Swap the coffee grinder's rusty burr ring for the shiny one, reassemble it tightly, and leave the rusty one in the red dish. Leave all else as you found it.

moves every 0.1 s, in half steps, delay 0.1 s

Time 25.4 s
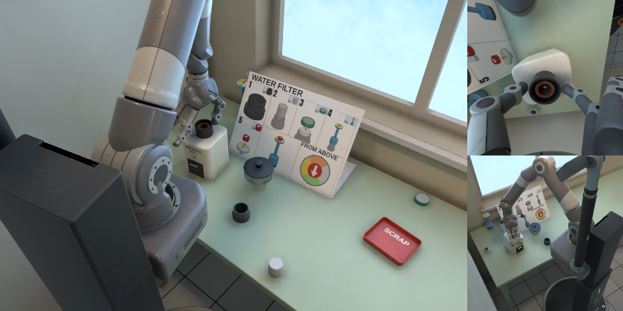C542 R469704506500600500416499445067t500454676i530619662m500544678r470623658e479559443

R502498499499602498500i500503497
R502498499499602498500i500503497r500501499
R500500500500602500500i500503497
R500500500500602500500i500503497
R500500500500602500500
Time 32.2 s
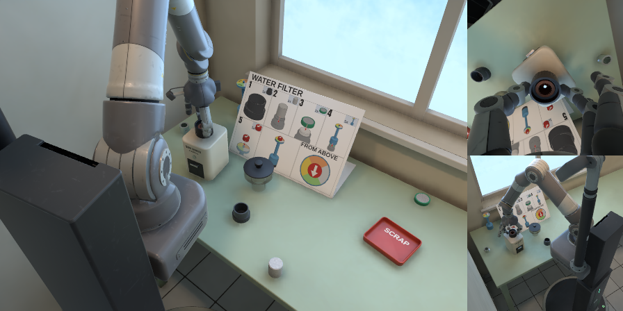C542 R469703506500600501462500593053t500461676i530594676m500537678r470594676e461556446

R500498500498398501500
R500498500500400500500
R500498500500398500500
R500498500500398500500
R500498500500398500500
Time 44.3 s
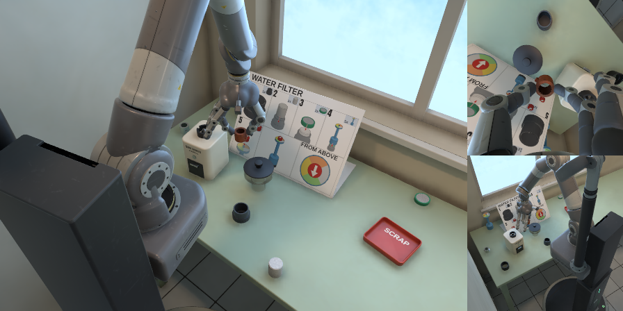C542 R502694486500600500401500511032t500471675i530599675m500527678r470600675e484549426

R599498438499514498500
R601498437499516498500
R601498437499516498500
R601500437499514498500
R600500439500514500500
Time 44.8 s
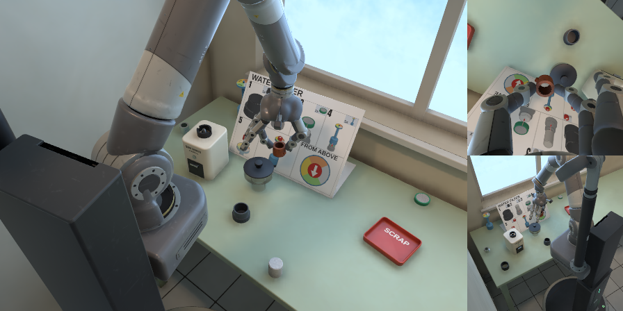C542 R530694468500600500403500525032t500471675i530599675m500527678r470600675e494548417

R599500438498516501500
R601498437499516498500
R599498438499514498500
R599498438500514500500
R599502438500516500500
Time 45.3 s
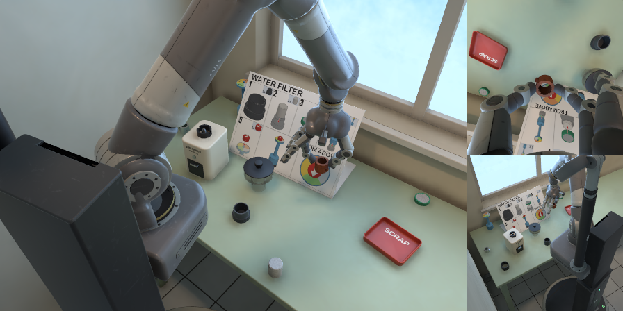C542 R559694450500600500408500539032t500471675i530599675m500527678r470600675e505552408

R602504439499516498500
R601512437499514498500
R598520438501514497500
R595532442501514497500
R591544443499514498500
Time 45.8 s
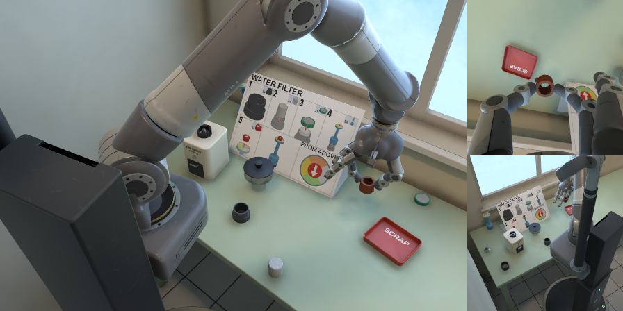C542 R587698432500600500415500552032t500471675i530599675m500527678r470600675e519561401

R581562450499512498500
R569580457499510498500
R548590470499506498500
R528588484501504497500
R512568493
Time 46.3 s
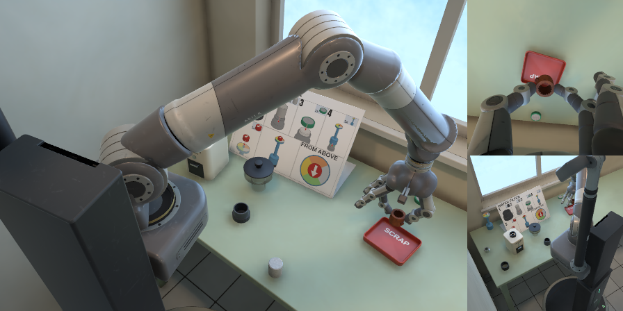C542 R605719420499600499420500560032t500471675i530599675m500527678r470600675e535582397

R502544499e512530508
R499520503e504512509
Re502502504
hold
hold
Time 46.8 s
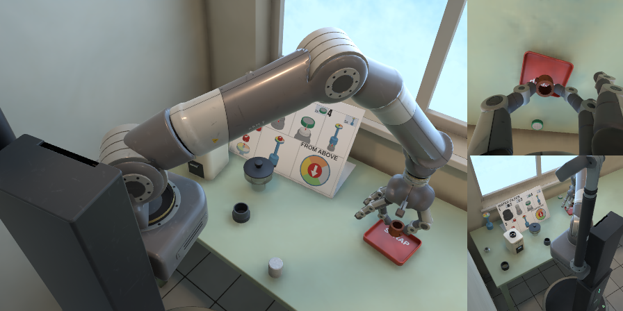C542 R606727420500600500420500560032t500471675i530599675m500527678r470600675e538590398

hold
hold
hold
R498498501
hold
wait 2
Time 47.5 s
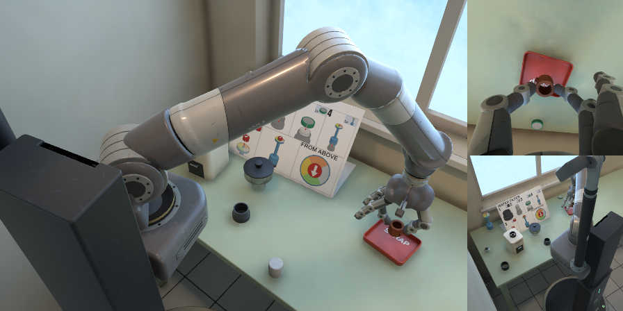C542 R606727420500600500420500560032t500471675i530599675m500527678r470600675e538589398

R502516499
R502536499
R502546499
R502544499
R499534498500500500500
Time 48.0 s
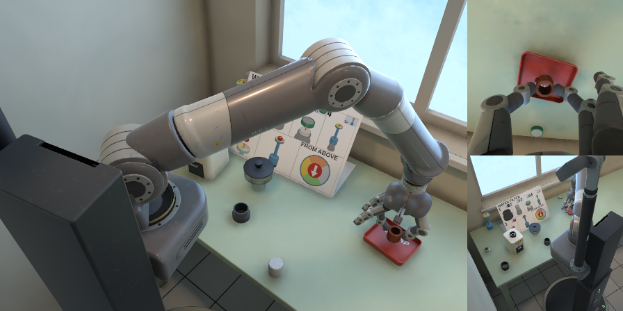C542 R607735420500600500420500560032t500471675i530599675m500527678r470600675e540594398

R499524498
R500512500
hold
hold
hold
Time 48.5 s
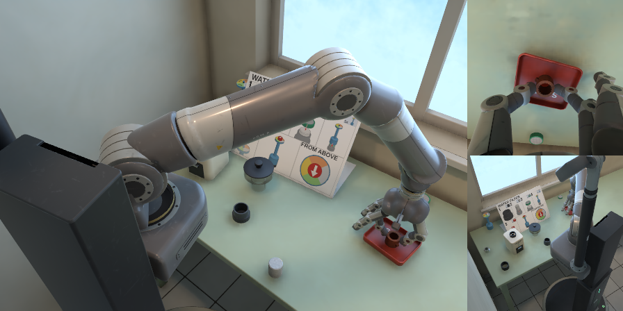C542 R607740420500600500420500560032t500471675i530599675m500527678r470600675e542599398

Rt500503499m500494498
Rt500501500m500499500
Rt500498500m500502500
Rt500497500m500503500
Rt500496500m500504500
Rt500492500i500507496m500508500r500507496
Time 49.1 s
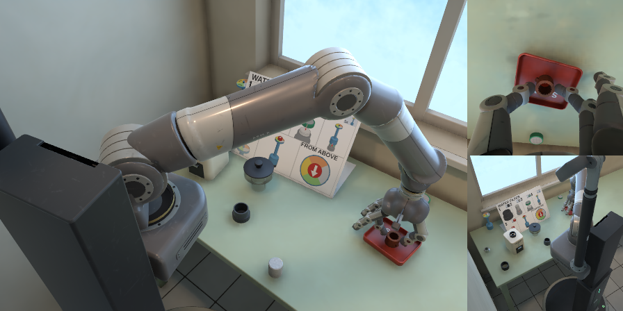C542 R607740420500600500420500560037t500469676i530599675m500529678r470600675e542599398

Rt500494500i500514491r500514491
Rt500495500i500519487r500519487
Ri500517487r500517488
Ri500513490r500512490
R500488500r500507494
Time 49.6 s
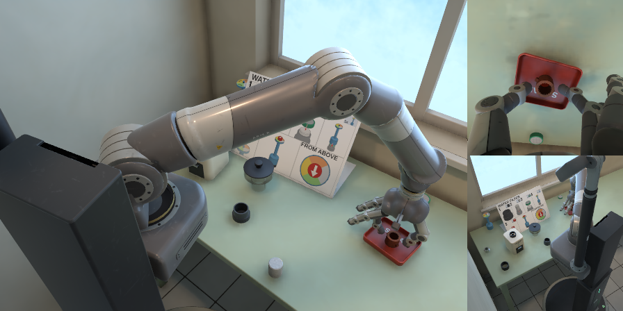C542 R607740420500600500420500560051t500462676i530618662m500536678r470619662e542599398

R500468500i500504497
R496438502i500502499r500503498
R490410507500498500500
R481394517500496500500
R464392528501494502500
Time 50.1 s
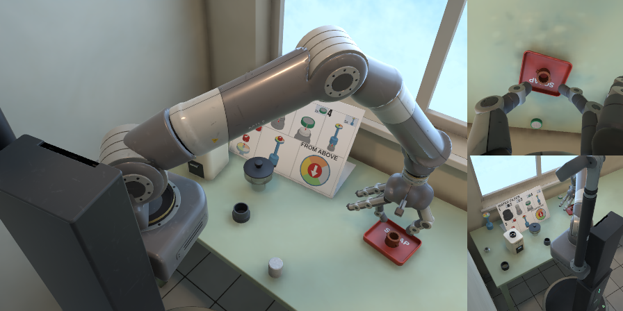C542 R605723421501600500419501559051t500462676i530624658m500536678r470625657e538589398

R448400542499490503500i500501499
R434416555499486503500
R422434566498482501500i500502498e443436529
R412452573498480501500e444444533
R408468579501480502500e450456530
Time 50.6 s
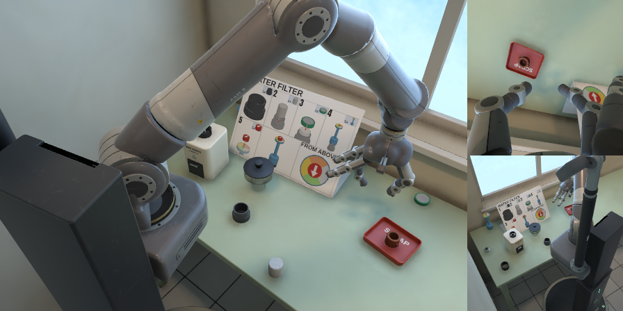C542 R588700435501600500412501548051t500462676i530623659m500536678r470625657e523567401

R408482579501480502500
R407490577499480503500
R405496578499480503500
R403498579501480502500
R405500578500480500500
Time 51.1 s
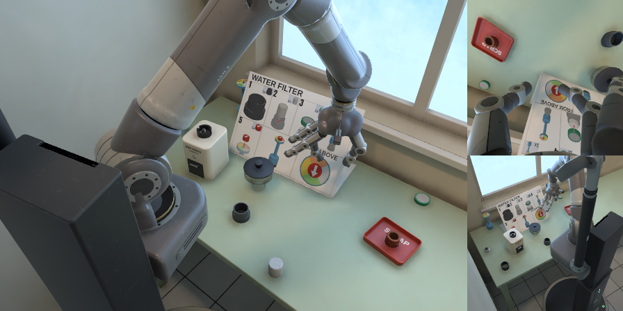C542 R562696457500600500405500530051t500462676i530623659m500536678r470625657e511557410

R406500580500480500500
R406500580501480502500
R406500580501480502500
R405500578500480500500
R405500578500480500500
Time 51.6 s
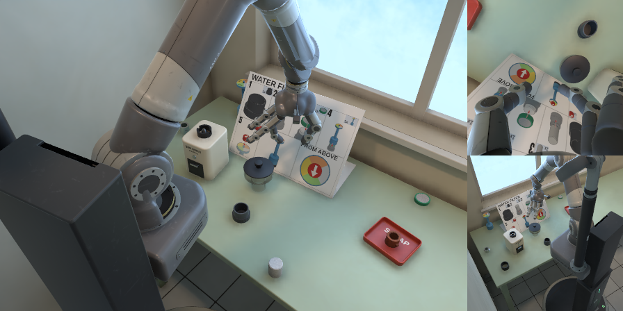C542 R535696480500600500401500511051t500462676i530623659m500536678r470625657e501555421

R406500580500480500500
R406500580501480502500
R405500578501480502500
R405500578500478500500
R406498580500478500500
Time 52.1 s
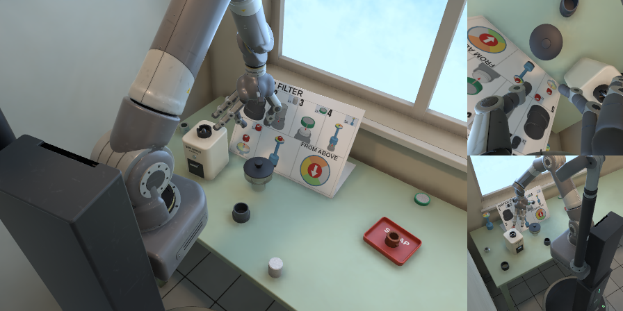C542 R509696502500600500400500491051t500462676i530623659m500536678r470625657e492557433

R405500578500480500500
R405500578503480501500
R405502578503480501500e460526548
R408502579500480500500
R405506578500480500500
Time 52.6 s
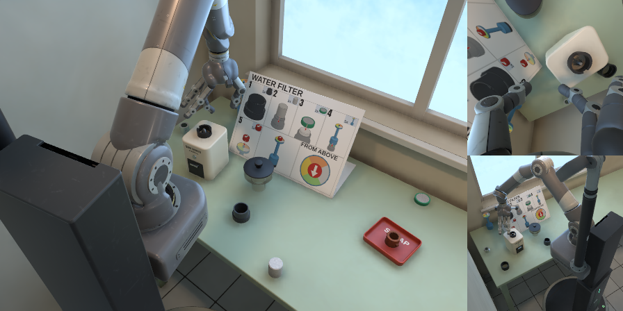C542 R482696524500600500404500471051t500462676i530623659m500536678r470625657e482564447

R407512577502480499500
R409522576502480499500
R410534574501480502500
R416552569501482502500
R427570562503484501500
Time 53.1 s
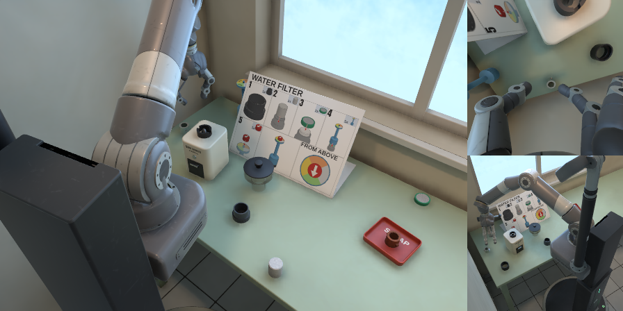C542 R456703546500600499412499453051t500462676i530623659m500536678r470625657e470579462

R443586549502488499500
R462596534502492499500
R479586518
R494562507503498501500
R501534502
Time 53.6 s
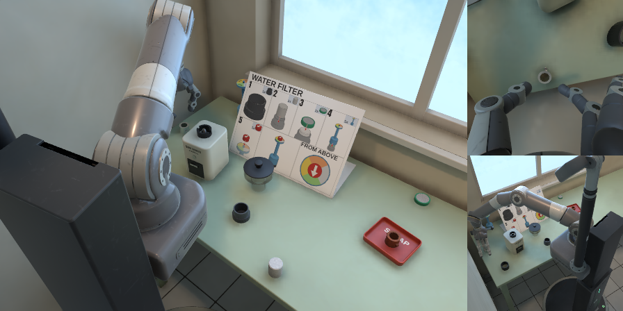C542 R444726556500600498416499446051t500462676i530623659m500536678r470625657e460603474

R502514499
hold
hold
hold
hold
R502500499
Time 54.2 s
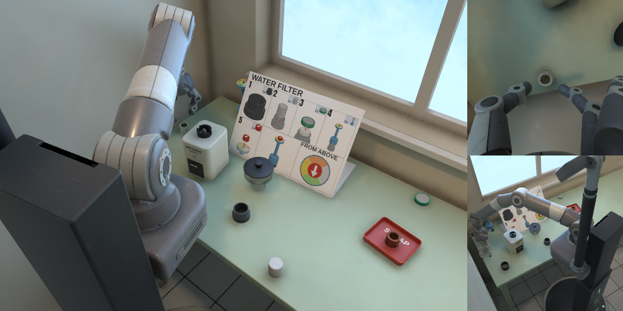C542 R444729556500600499416500446051t500462676i530623659m500536678r470625657e460606475

hold
hold
hold
R500514500
R500528500
R497540499
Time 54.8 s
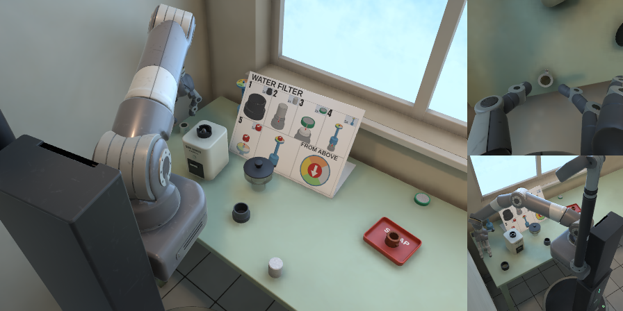C542 R445731556500600499416500446051t500462676i530623659m500536678r470625657e460607475

R498544501
R500538500
R500526500
R500512500
R502504499
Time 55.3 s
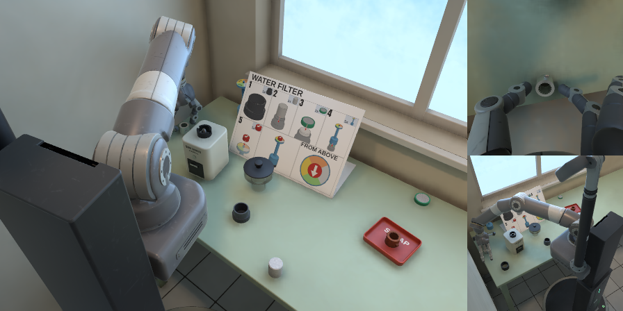C542 R444741556500600499416500446051t500462676i530623659m500536678r470625657e459615476

hold
hold
R500498500t500504500i500502498m500496500
Rm500495500
Rt500505500m500495500
Rt500505500m500495500
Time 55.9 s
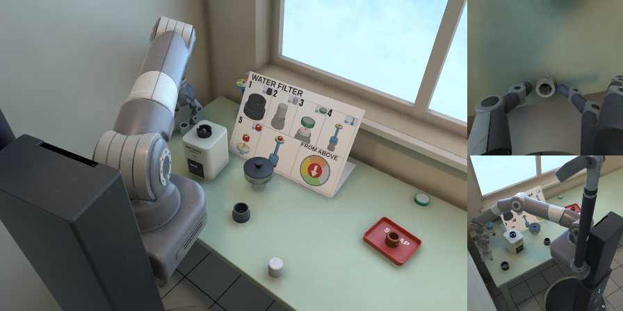C542 R444741556500600500416500446047t500464676i530622659m500534678r470625657e460615476

Rt500505500m500495500
Rt500504500m500495500
Rt500504500m500495500
Rt500504500m500499500
Rt500500501m500498499
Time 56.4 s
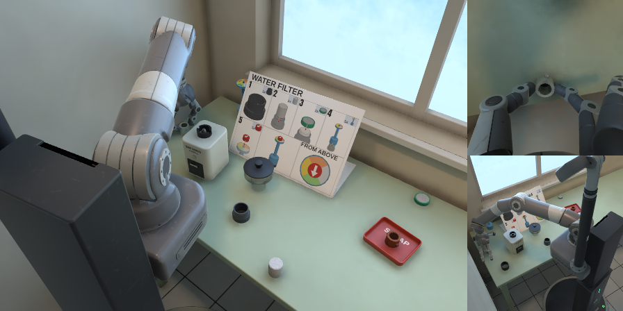C542 R444741556500600500416500446035t500470676i530622660m500528679r470625657e460615477

Rt500502499i500502498m500494498r500499501
Rt500505498i500498501m500489496r500495504
Rt500507497i500494505m500487496r500492507
Rt500507498i500492506r500492506
R500498500t500507498i500494505r500492506
R500496500i500495503m500489497r500492506
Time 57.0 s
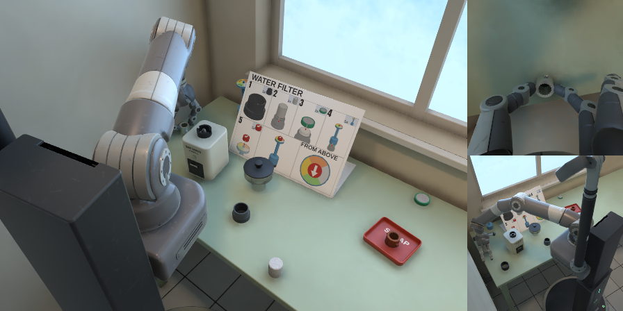C542 R444741556500600499416500446032t500471675i530612667m500526677r470617664e460616477

R500494500i500498501r500492505
R500492500i500498501r500492505
R500488500i500494503r500492505
R500484500i500494504r500492505
R499476498i500494504r500492505
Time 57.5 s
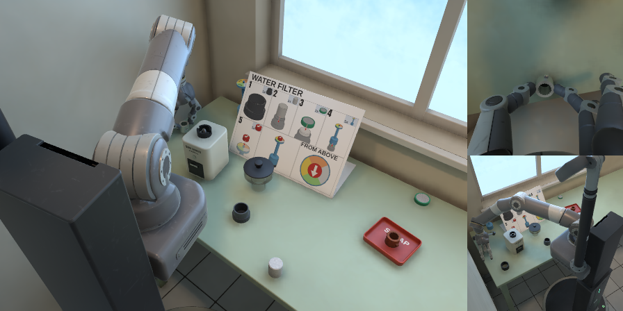C542 R444739556500600500416500446032t500471675i530606671m500526678r470605671e460614476

R499468498i500494503r500495503
R500464500i500498501
R500468500
R500480500i500499500
hold
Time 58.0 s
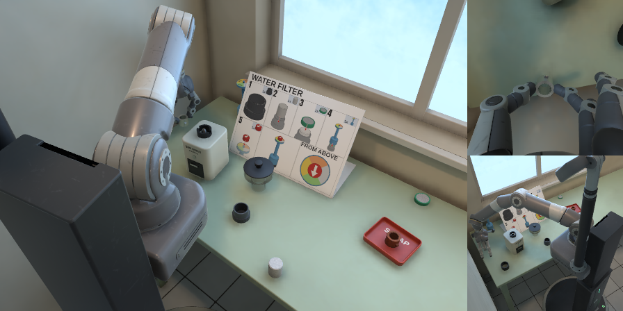C542 R444731556500600500416500446032t500471675i530601674m500526678r470600675e460608475

hold
Ri500497501
R500496500
R502480499i500496501
R503458497500504500500
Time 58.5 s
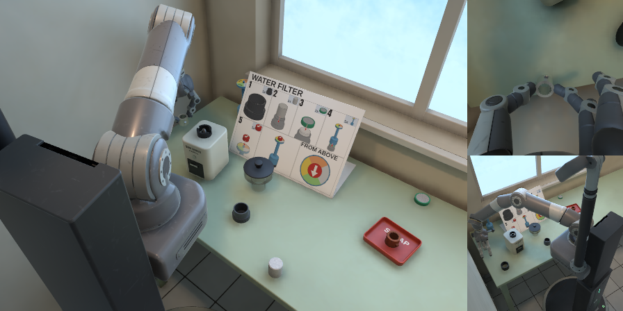C542 R444730556500600499416500446032t500471675i530597675m500526678r470600675e460607475

R506430489500516500500
R510412478500532500500
R519410463500556500500
R528418449500576500500
R531434441498586501500
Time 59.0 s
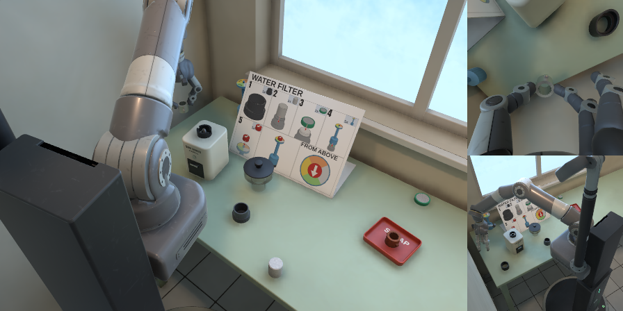C542 R448710550500600500403500477032t500471675i530594676m500526678r470600675e462589469

R530450439498590501500
R529464442498590501500
R529472442497590499500
R530480439497590499500
R530484439498590501500
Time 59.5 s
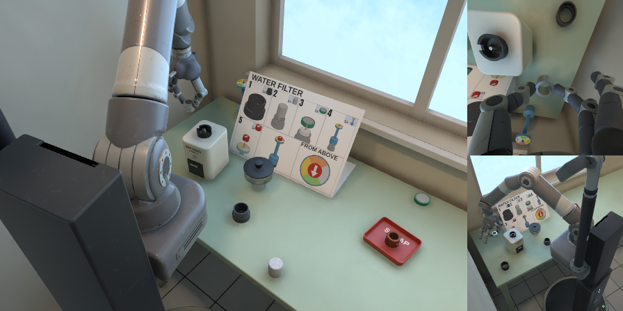C542 R456698533500600500420500560032t500471675i530594676m500526678r470600675e461568457

R531486441498588501500
R531490441500588500500
R531494441499590498500e474468470
R529494442497588499500e476474474
R526496445498580501500e482478477
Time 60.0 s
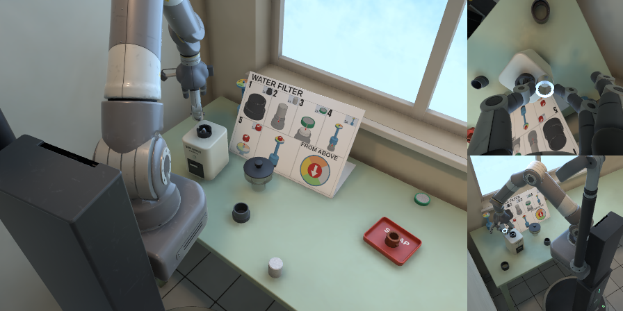C542 R464695516500600500495500600032t500471675i530594676m500526678r470600675e456557447

R525498452498572501500
R519498463500554500500
R512500477500534500500
R504500489
R501500497497502499500
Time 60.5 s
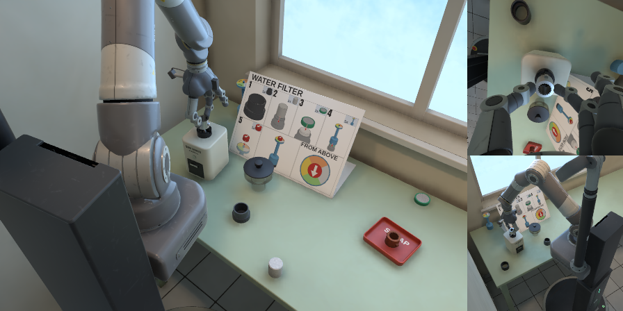C542 R470695506500600500546500589032t500471675i530594676m500526678r470599675e453552442

hold
R500498500500500500500
hold
R500500500
R499508503
